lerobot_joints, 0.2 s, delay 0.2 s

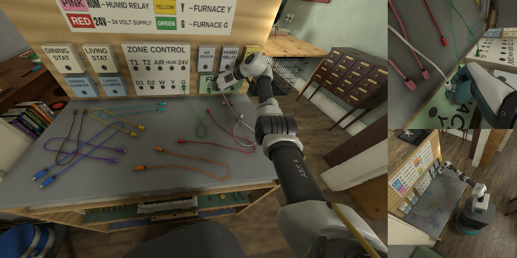R joints 77 31 34 -132 81 51, 734 -390 931, 65 -25 -72, 8 96 -26, 11, tips 17 29 124, 15 66 126, 7 44 64, -10 42 57, -22 41 52. Torso joints 223. Base. Head -17 39. Camera 149 -30 1316, 64 -23 -74, -29 -96 4
{"j1.pos": 76.9, "j2.pos": 30.5, "j3.pos": 33.6, "j4.pos": -132.3, "j5.pos": 81.3, "j6.pos": 51.5, "grip.pos": 12, "thumb_x.pos": 16.9, "thumb_y.pos": 29.2, "thumb_z.pos": 124.2, "index_x.pos": 14.9, "index_y.pos": 66.4, "index_z.pos": 126.1, "middle_x.pos": 6.8, "middle_y.pos": 44.5, "middle_z.pos": 64.0, "ring_x.pos": -10.2, "ring_y.pos": 42.4, "ring_z.pos": 57.2, "little_x.pos": -22.2, "little_y.pos": 41.3, "little_z.pos": 51.9, "t1.pos": 223.3, "forward.pos": 0.0, "left.pos": 0.0, "turn_left.pos": 0.0, "pan.pos": -17.2, "tilt.pos": 39.1}

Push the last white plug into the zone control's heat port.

{"j1.pos": 69.3, "j2.pos": 33.6, "j3.pos": 53.4, "j4.pos": -128.0, "j5.pos": 88.6, "j6.pos": 62.8, "grip.pos": 19, "thumb_x.pos": 15.2, "thumb_y.pos": 23.8, "thumb_z.pos": 124.2, "index_x.pos": 15.0, "index_y.pos": 70.1, "index_z.pos": 125.3, "middle_x.pos": 5.8, "middle_y.pos": 43.4, "middle_z.pos": 73.4, "ring_x.pos": -10.2, "ring_y.pos": 39.7, "ring_z.pos": 64.0, "little_x.pos": -20.9, "little_y.pos": 38.6, "little_z.pos": 56.8, "t1.pos": 223.4, "forward.pos": 0.0, "left.pos": 0.0, "turn_left.pos": 0.0, "pan.pos": -17.4, "tilt.pos": 39.1}
